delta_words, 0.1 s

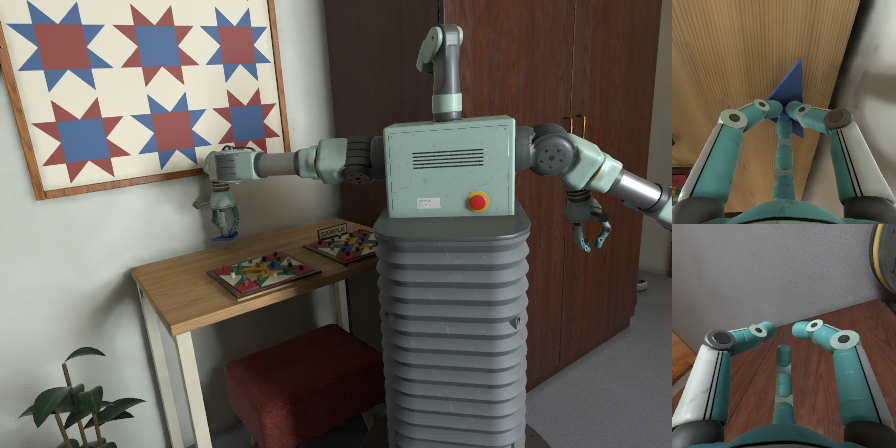R 698 456 1251, 27 96 7, -89 23 39, 22, tips 0 -19 146, 16 9 146, -16 9 146. L -418 396 1516, -3 100 3, -91 -4 41, 7, tips 0 11 146, 10 -5 146, -11 -6 146. Base. Camera 462, -2 26 97, 100 9 0

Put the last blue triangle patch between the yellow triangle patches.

R right 0 open 1t500500500i500500500m500500500 L right 29 up 9 near 63 ccw 17 tipright 1 close 7t500492496i490506494m511506494 B500500500
